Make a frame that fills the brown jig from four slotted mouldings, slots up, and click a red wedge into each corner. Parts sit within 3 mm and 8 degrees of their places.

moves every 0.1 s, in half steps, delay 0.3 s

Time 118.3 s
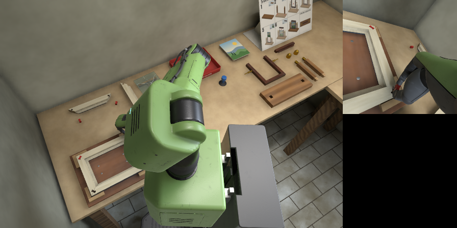C557 R450763391503600500404503529005t515532624i516559625m506544564r490543556e524674420

R496508498
R498510498500500502500
R498510498
R498510498
R498510498
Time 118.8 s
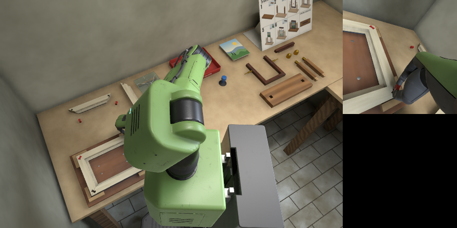C557 R450763391502600500404502529005t515532624i516559625m506544564r490543556e525675419

hold
R498508498500502500500t502509498i501494499m500501499
hold
R498506500500500500500
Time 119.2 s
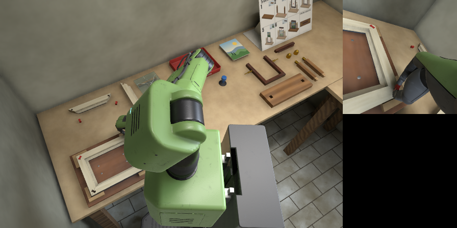C557 R450764391501600500404501529005t515532624i516559625m506544564r490543556e527678418

R498506500t501507498i501491497
Rt500505499i501493498m500500501r500500501
R498504498t500503499i501494498m500499502r500500502
Ri501495499m500499503r500499503
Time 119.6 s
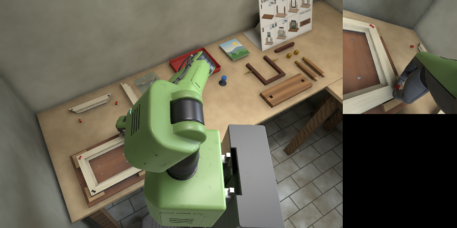C557 R450765391501600500405501530005t516533624i516560626m506545563r490543556e528680417

Rt500503499i500497499m500500502r500499502
Rt500501500i500499500m500501499r500500499
Rt500499500i500501500m500500498
Rt500498500i500502500m500500498
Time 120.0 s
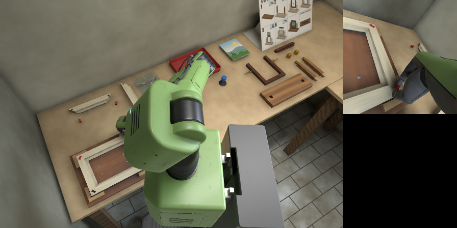C557 R450765391501600500404501530005t516532624i516560626m506545565r490543557e529680416

Rt500497500i499504500m500500499
hold
Rt500499500
Rt500501500
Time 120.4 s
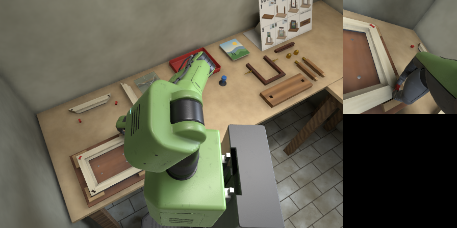C557 R450765391501600500404501530007t515530624i516561626m506545564r490542557e529680416

R498502498t500498500i500505500m500500501r500500501
R494496501502502500500t500497500i500507499m500500502r500499504
R490488501502504500500i500505499m500497505r500498506
R478480502504510504500i500501500m500499504r500498506
R464476503509518507500m500500506r500499505
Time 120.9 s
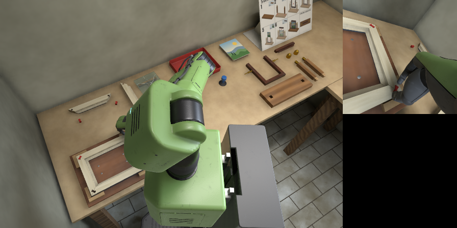C557 R450765391501600500404501530011t515529624i515565626m506545564r490542557e529680417

R451480514511526511500m500500503
R438486523511530511500m500500502
R422494531509532511500m500500502r500500501
R409500536507532507500m500500502
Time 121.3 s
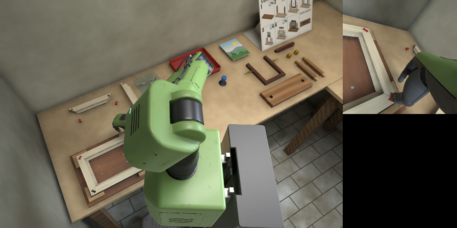C557 R446761392498600503407497537015t515526624i515569626m506543569r490540564e528683416

R403500538504530504500m500500502
R403494538500530502500m500500502
R405490538498528500500
R407486540496526498500
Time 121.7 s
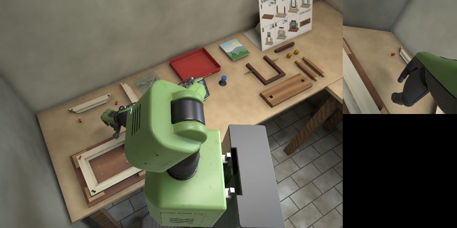C557 R430759398493599511418488557015t515526624i515569626m507543572r490540566e524705403

R407482542496526498500
R409478544494524497500
R423480539494520497500
R438482531494516499500
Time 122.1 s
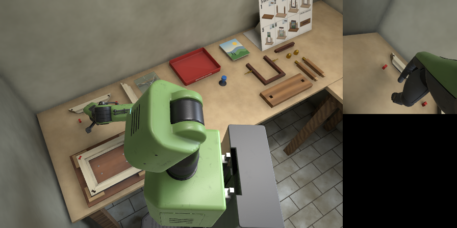C557 R409757406496599511432489572015t515526624i515569626m507543574r490540566e503718392

R458484524496512498500
R471488516496508498500
R485496507
hold
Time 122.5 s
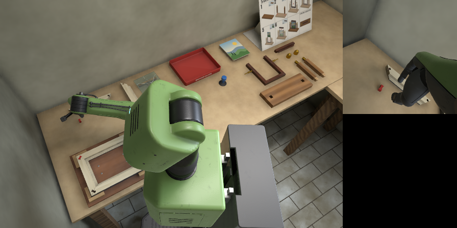C557 R394753413499600506442495582015t515526624i515569626m507543574r490540566e481718388

hold
R500500500
hold
hold
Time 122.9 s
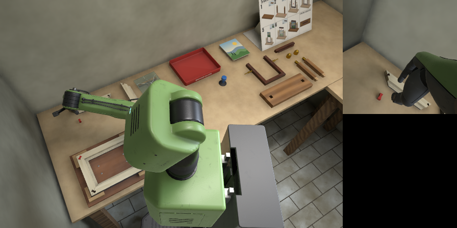C557 R389751416501600503447498585015t515526624i515569626m507543574r490540566e475717387

hold
hold
R500502498
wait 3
R498512498e498510500
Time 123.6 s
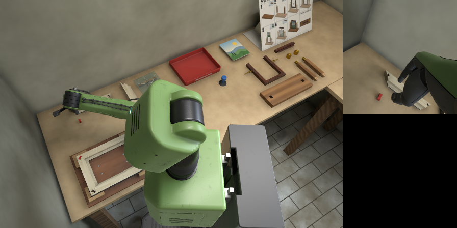C557 R389750416500600504446497584015t515526624i515569626m507543574r490540566e475717387

R498528498e498526500
R498544498e498540500
R498554498e500544500
R500554498e500544500
R500546498e500542500
R500532498e496538502
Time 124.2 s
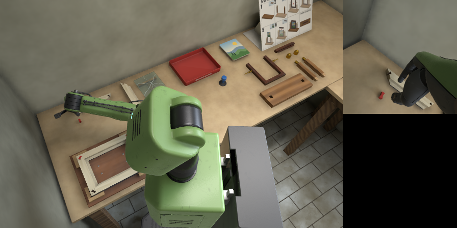C557 R389756416500600504446497584015t515526624i515569626m507543574r490540566e475721387

hold
hold
hold
hold
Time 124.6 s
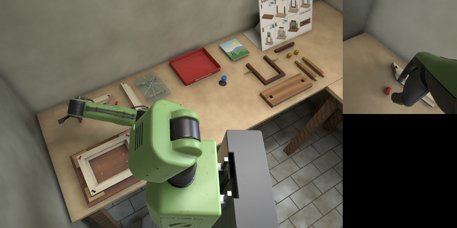C557 R389765416500600504446497584015t515526624i515569626m507543574r490540566e476731387

hold
R494514497498500500500
R490524495496500500500
R490530495496500500500
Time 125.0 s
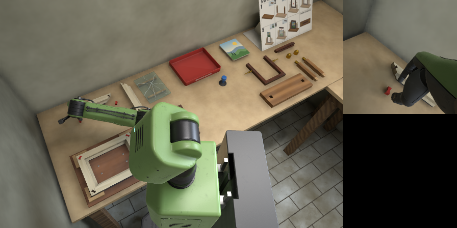C557 R389765416500600504446497584015t515526624i515569626m507543574r490540566e475731387

R494532497496500500500t500504500i500495500
R496530498i500494500
R498524500t500504500i500494500
R500514498t499504500i500495499
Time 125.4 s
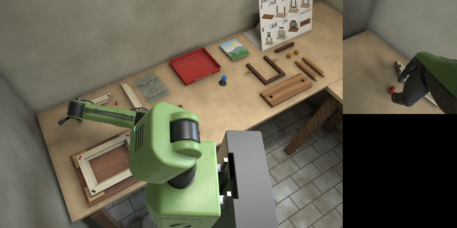C557 R388769415500600502446499584015t515526624i515569626m507543574r490540566e474732386

R500506498
Rt500499500
Rt501503499i501494499m500500499r500500499
Rt501507498i501492498m500500497r500500497
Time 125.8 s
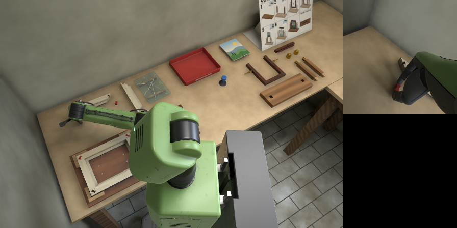C557 R387773415500600500446500584007t515530624i515562626m507543574r490540566e474732385

hold
Ri501493498m500500497r500500497
Rm500500497r500500497
Rm500500497
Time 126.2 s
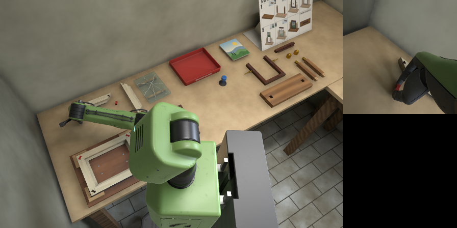C557 R387773415500600500446500584005t515531624i516559625m507543573r490540565e474732385

Rm500500497r500500497
R500500498
R500490498m500500497r500501497
R498478498
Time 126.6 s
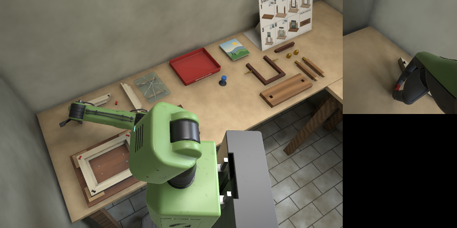C557 R387773415500600500446500584005t515531624i516559625m507543570r490540561e474732385

R498458498504500502500
R498444498504500502500m500501498r500501499
R500440496504502500500
R498446496504502498500
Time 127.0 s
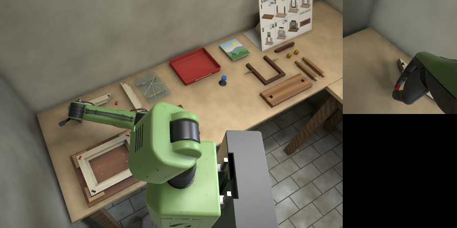C557 R387770415500600501447499585005t515531624i516559625m507544566r490541558e474732385

R498470498
R498490498
R500502498500500500500
hold
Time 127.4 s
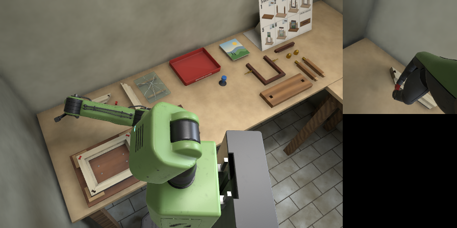C557 R387758415500600504447497585005t515531624i516559625m507545564r490542557e473730387

hold
hold
B498500503
B491500511
B481500524
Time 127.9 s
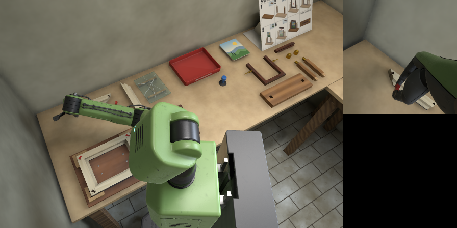C557 R387757415500600504447496585005t515531624i516559625m507545564r490542557e472729388

R502500496 B471499538
B463498550
B455498558
R500502498 B449497564
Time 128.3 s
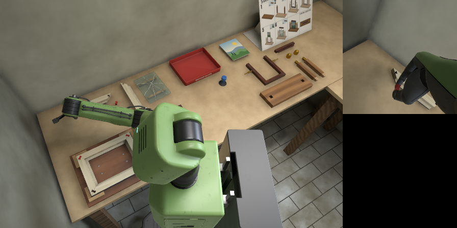C557 R387757411500600504445497583005t515531624i516559625m507545564r490542557e473729386

B444496572
R500500498 B442496576
B441496576
B441496576
